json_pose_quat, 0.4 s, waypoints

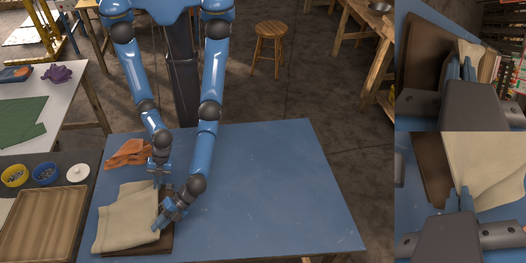R 608 -24 911, 34 -20 -92, 13 -96 25, 7. L 792 8 907, 53 -67 -52, 9 -57 82, 9. Base. Camera 1267 293 1911, -69 -13 -71, -10 99 -8
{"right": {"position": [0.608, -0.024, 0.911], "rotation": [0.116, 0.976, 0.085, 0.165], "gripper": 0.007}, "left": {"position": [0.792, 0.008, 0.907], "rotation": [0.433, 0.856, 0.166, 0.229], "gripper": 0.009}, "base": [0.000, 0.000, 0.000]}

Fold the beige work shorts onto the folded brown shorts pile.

{"right": {"position": [0.607, -0.016, 0.908], "rotation": [0.110, 0.977, 0.083, 0.165], "gripper": 0.006}, "left": {"position": [0.791, 0.016, 0.902], "rotation": [0.434, 0.854, 0.165, 0.235], "gripper": 0.005}}
